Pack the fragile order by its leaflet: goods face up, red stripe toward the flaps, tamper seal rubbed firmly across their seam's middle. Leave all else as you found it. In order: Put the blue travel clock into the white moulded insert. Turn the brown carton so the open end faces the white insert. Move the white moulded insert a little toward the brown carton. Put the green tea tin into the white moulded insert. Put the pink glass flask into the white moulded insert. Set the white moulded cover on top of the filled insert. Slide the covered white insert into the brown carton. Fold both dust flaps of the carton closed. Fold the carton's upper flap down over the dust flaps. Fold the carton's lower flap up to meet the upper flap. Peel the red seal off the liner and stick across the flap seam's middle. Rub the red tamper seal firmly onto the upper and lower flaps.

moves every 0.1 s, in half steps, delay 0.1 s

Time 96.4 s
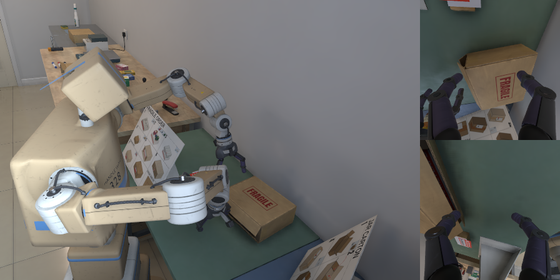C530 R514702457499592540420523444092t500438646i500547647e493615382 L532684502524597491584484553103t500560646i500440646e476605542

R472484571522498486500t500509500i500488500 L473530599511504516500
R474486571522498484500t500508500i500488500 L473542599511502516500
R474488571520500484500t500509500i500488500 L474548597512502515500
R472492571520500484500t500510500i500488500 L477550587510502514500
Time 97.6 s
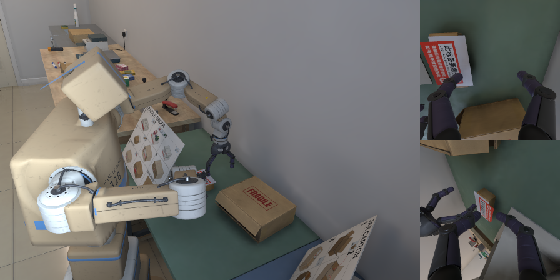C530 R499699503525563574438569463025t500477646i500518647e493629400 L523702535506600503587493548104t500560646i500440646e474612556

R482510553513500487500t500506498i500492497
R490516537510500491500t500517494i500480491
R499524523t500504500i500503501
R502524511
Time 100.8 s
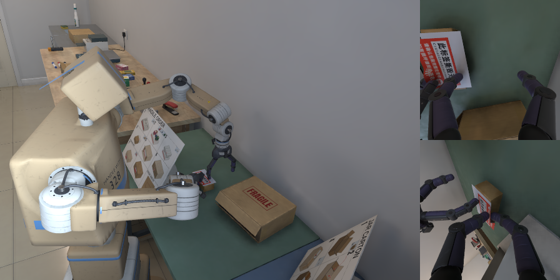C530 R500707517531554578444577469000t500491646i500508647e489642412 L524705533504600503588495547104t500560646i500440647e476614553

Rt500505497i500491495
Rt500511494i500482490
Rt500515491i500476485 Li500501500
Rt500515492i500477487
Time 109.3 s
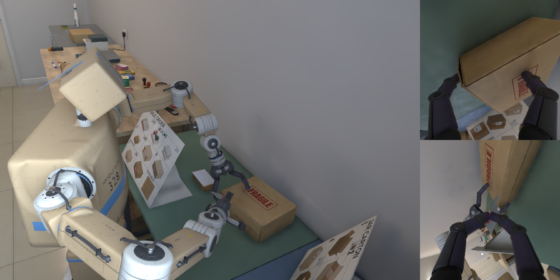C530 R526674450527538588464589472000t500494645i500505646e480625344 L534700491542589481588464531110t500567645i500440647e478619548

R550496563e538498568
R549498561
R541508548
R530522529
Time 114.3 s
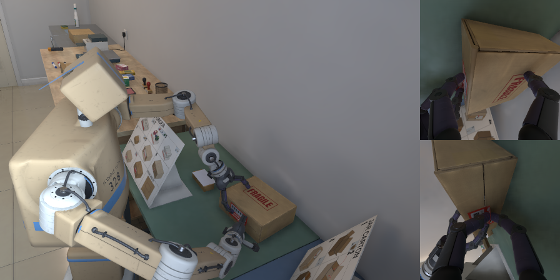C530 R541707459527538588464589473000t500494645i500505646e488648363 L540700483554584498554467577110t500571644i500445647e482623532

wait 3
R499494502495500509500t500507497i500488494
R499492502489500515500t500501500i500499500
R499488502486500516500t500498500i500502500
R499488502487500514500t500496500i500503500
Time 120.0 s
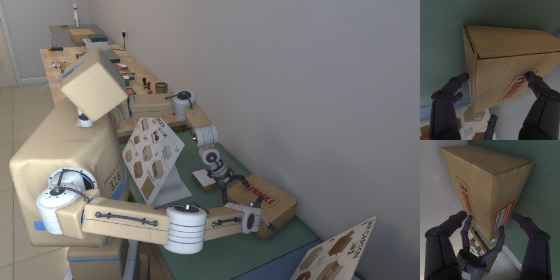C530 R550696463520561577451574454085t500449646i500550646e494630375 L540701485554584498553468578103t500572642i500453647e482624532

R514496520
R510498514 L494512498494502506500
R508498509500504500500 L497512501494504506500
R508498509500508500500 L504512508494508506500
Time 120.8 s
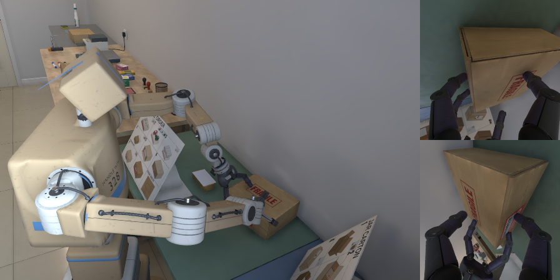C530 R556696468526561575447574458088t500449646i500553646e494632383 L543700488554584494559468574103t500569643i500450647e481624536

R513498525500516500500i500496501 L527514532494520506500e497506533
R513498523501516498500i500495501 L525516532495518509500
R514498522501516498500 L523516527495516509500
R514500520501512498500i500492501 L521518524493514508500
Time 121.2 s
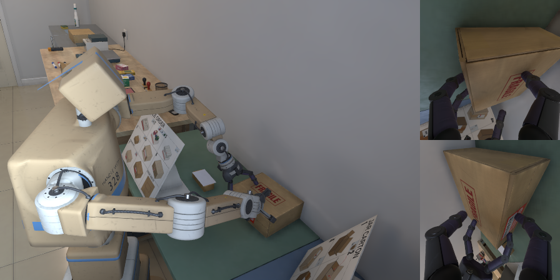C530 R558695473534561572443574464090t500449646i500555646e495632387 L548700493553584488567467567103t500566643i500446646e480623542

R516500516501510498500 L521518520493510508500
R517502512i500488502 L516520514493506508500
R518502508501504496500i500486502 L512520508
Ri500484502
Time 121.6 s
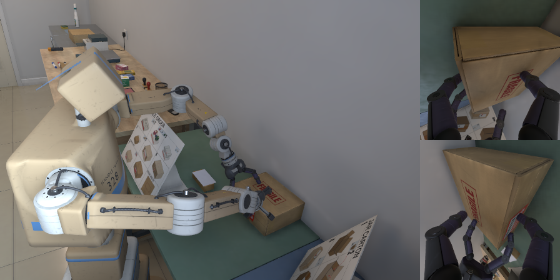C530 R559695475537562569440573467093t500449646i500558645e494632390 L550700495552584485571467563104t500564644i500443646e480623544

R515502505i500482502
Ri500480502
Ri500479502
Ri500477502
Ri500476502
Ri500475502
Ri500473502
Ri500472502
Ri500471502
Ri500470501
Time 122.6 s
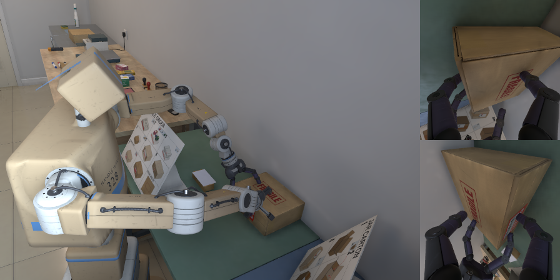C530 R559696475536563569439572466091t500449646i500556646e494632391 L550700496552584485571467562104t500564644i500443646e480623545

Ri500470501
Ri500469501
Ri500468500
Ri500467500
Ri500467500
Ri500466499
Ri500465499
Ri500465499 L506520502495500509500i500513501
Ri500464498 L501520503496500511500t500490503i500509502
Ri500463498 L497518503500500513500t500494503i500501502
L494518504501500515500t500498502i500495501
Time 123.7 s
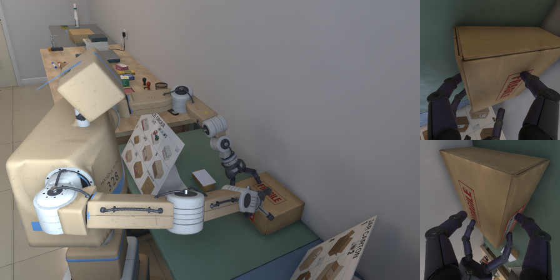C530 R559696475536563569439571466089t500449646i500554646e494632391 L550700495552584485571467562105t500565644i500444646e480623544

Ri500463498 L492516506501502515500t500494502i500496500
Ri500462497 L487516514505518516500t500492502
Ri500461497 L483514526511538518500t500490503
L482516536511556512500t500487503
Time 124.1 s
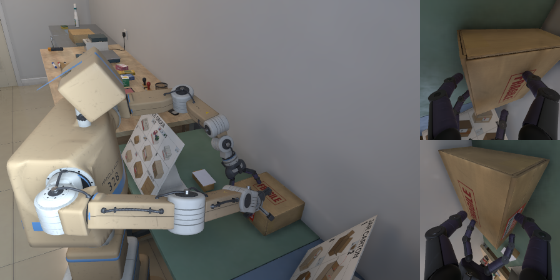C530 R559696475535563569438571466089t500449646i500554646e495632391 L549700496547587488575468557112t500569644i500440647e480622542

Ri500460497 L485518537506562506500t500486503
L489516528502544507500t500484503
Ri500459496 L494516513499518508500t500483503
Lt500482504
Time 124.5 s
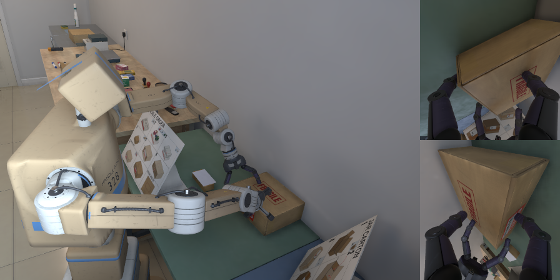C530 R559696475535564569438571466089t500449646i500554646e494632391 L546700502540589479590465524111t500568644i500440646e478620549

Ri500458496 Lt500487503i500502500
R519494506 L493516502t500493503
R513496513i500458495 L493516502499502510500t500494502
R506496521i500458495 Lt500494502
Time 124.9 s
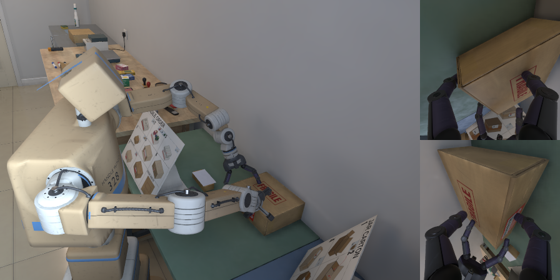C530 R558696475535564569438571466088t500449646i500553646e494632391 L546700502540589478591465523111t500568645i500441646e478620550

R501496530i500458495 Li500499500
R497496533 Lt500490502
R501498498500500500500 L498498499500500500500t500487503
Ri500463495 Lt500486503
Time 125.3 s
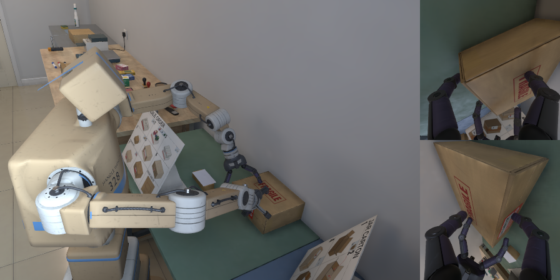C530 R556697478536564568439571465081t500449646i500547647e494632392 L547701503540589478591466524115t500572643i500441646e478620550

R511492493i500468495 Lt500485503
Ri500472495 L492502499t500486502
Ri500474495 Lt500485502
Ri500476496 Lt500485502
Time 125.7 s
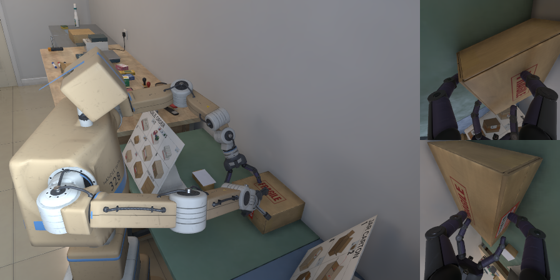C530 R556698476534566568437569465076t500449646i500541647e495631391 L547700503541589479590464524107t500565645i500441646e478619551

Ri500477496 Lt500486502
Ri500479497 Lt500485502
R518486502504502489500i500480497 L490514499499502508500
R527482507508504484500i500481498 L486522497498504512500t500486502
R523486514508504484500i500481498 L484524497
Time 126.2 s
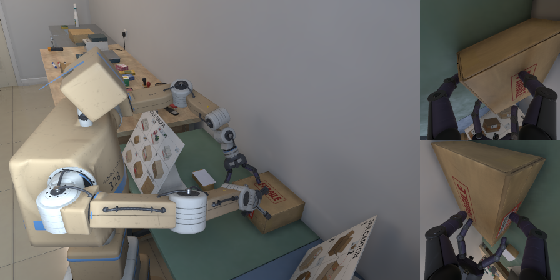C530 R557697477535564568438571466081t500449646i500546647e495632391 L547699503540589478591465524106t500563645i500441646e478619550

R514492522i500477499 L488524498499504510500t500483502
R505498529 Lt500481503
R499500535 Lt500479503
R495500539 Lt500479503
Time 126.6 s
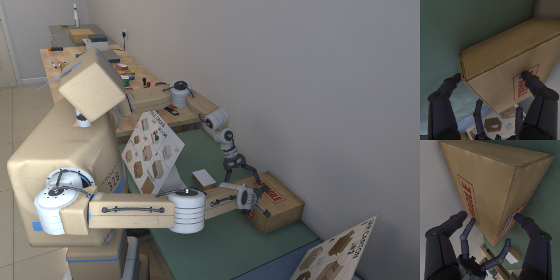C530 R557696479538563568440573467087t500449646i500553646e494632392 L546700503540589478591465523109t500566645i500441646e478620551

R492498542i500472500 Lt500477503
R492498542 Lt500477503
R492500544i500472500 Lt500476503
R492500542 Lt500475503
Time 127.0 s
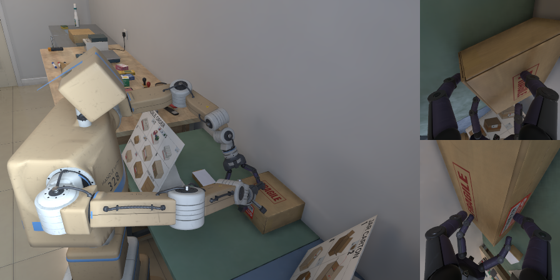C530 R554697484538563568440573466086t500449646i500552646e494632395 L546700503541589478590464524108t500565645i500441646e478620551

R494496538 Lt500474503
R496496530i500471500 Lt500474503
Lt500473503
R506494515i500470500
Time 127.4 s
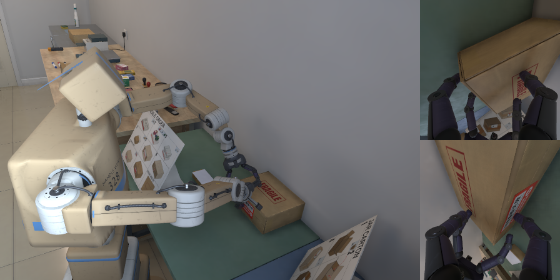C530 R552698488538563568440573466087t500449646i500552646e494633398 L547700503541588478590464524107t500564645i500441646e477620551

Ri500470500 Lt500473502
Lt500472502
R504494520i500469500
R499494529 Lt500472502
R495496534i500469499 Lt500471502
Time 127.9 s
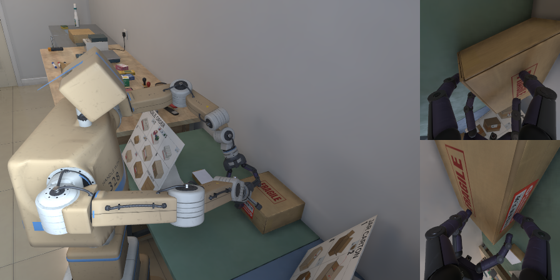C530 R551698489538563568441573466087t500449646i500552647e494633398 L547700503541588478590464524106t500563646i500441646e477620551

R495496534
R497500527 Lt500470501
R503506516i500468498
R508510509
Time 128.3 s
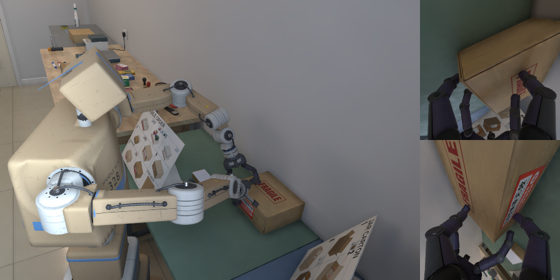C530 R549698492538563568441573466085t500449646i500551647e493634401 L547700503541588478590464524105t500562646i500441646e477620551

R510512508 Lt500470501
R517510499i500473499
R523506489 L486524497
R526502479i500476499 Lt500469501
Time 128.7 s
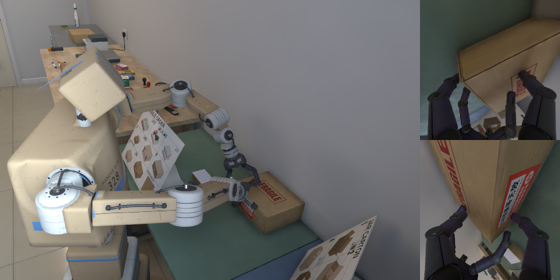C530 R548700492537562569440573467080t500449646i500546646e493635400 L547700503541588478590464524105t500562646i500441646e478620551

R531502470i500477500
R531498470i500477499
R529496470i500477499
R529496470i500477499
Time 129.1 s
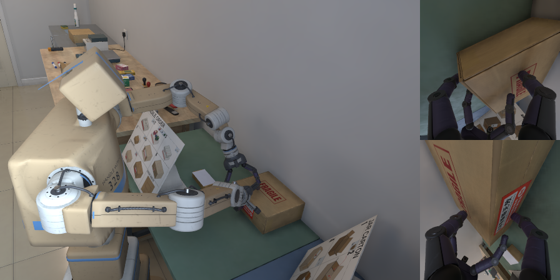C530 R551701487537561569440573468082t500449646i500548647e494636397 L547699503541588477590464523104t500561646i500441646e477620551

R529496470i500478499
R530496468
R535496459i500479499 Lt500469500
R534494463
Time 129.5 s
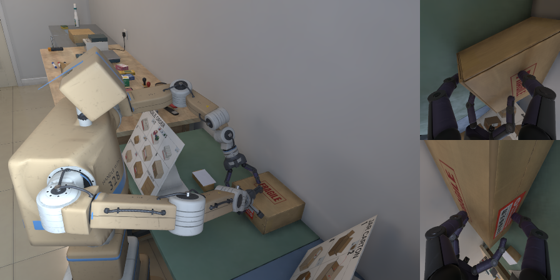C530 R554701482538561570439573469083t500449646i500548647e494636393 L547699503541588477590464523104t500561646i500441646e478620551

R529494470i500479499
R529494472i500480498
R526492473
R522488480
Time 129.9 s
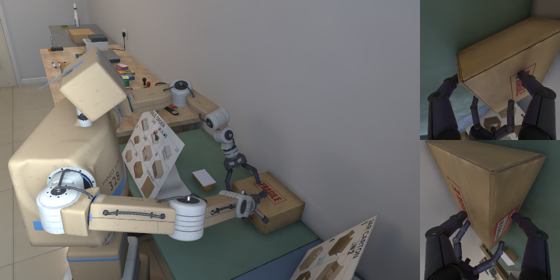C530 R557701477538561570440573468084t500449646i500549647e494636390 L547699503541588477590464523103t500560646i500441646e478620551

R514482496i500480499 Lt500471501
R505482510i500480499
R499484521
R492486529 Lt500472501
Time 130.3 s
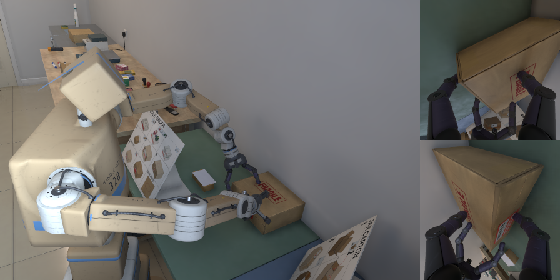C530 R558700476539561569440574468086t500449646i500551647e494635389 L547699503541588477590464523103t500560646i500441646e477620551

R490488535
R492492535
R492492535
R492492537
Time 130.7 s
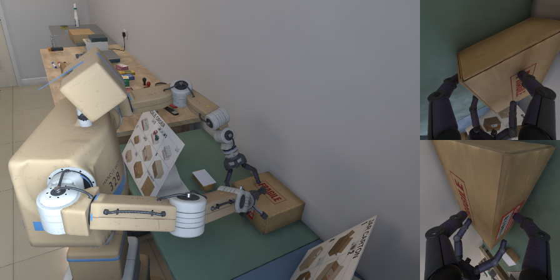C530 R555699480539562569441574467085t500449646i500551646e494635392 L547699503541588478590464523103t500561646i500441646e477620551

R492492537 Lt500472501
R492494535
R492494535
R492494535i500477499
